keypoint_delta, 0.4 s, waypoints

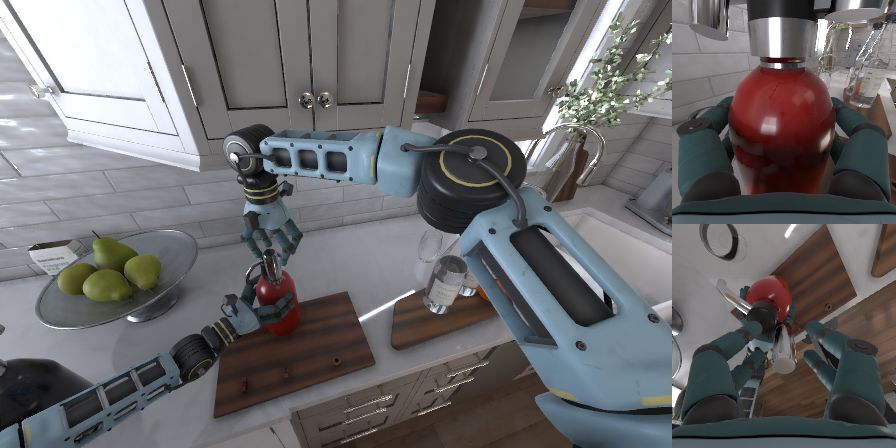R -132 339 358, 0 100 -1, 93 0 -36, 45, tips 18 -31 131, 19 30 131, -19 31 131, -19 -31 131. L -157 500 379, 64 0 77, 77 0 -64, 88, tips 19 50 132, 19 -55 131, -19 -58 131, -19 53 132. Base. Camera 663, 0 60 80, 100 0 0

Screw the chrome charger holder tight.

R481500497512500437491500566i500500500m500500500r500501500 L500500500489501510512500491t500469499i502546495m502543499r502460497 B500500500
